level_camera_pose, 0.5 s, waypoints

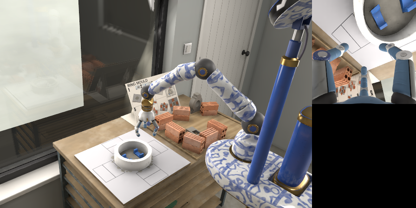R 7 858 1311, 2 100 7, -93 -1 38, 83, tips 0 -50 147, 42 25 147, -42 24 147. Base. Camera 984, 3 46 89, 100 -7 0
R502714578502600507407499538083t500500500i500500500m500500500 B500500500

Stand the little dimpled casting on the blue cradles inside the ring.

R525707619511598517417500555078t500503500i499498500m502499500
